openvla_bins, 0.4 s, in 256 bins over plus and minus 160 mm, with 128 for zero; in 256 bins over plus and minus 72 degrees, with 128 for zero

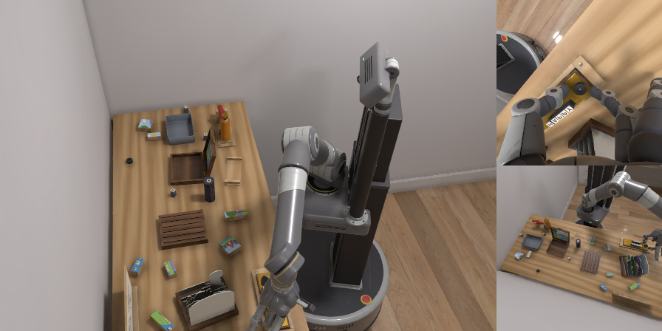R 90 444 1505, -1 71 71, -60 56 -57, 36, tips 0 -30 176, 30 123 159, 0 29 178, -30 123 159. Base. Camera 1433, 1 -71 -71

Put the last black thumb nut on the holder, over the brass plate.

119 96 110 121 129 131 60 128 128 128 128 129 128 128 128 128 128 130 126 128 128 128
